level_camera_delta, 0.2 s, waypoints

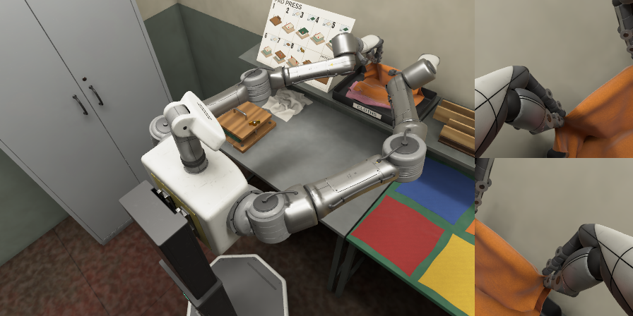R 580 836 1025, 24 91 34, 53 -42 74, 0, tips 17 42 135, 26 55 136, 7 54 135, -11 47 60. L 450 831 1156, 34 91 23, -75 42 -51, 0, tips 18 -46 135, 26 -56 136, 7 -54 134, -11 -47 60. Base. Camera 2050, -10 76 64, 99 14 0

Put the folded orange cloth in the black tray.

R487507487498500502500t503523491i497490496m499491495r500499500 L486507486499500502500t503477491i497512495m499507496r500501500 B500500500
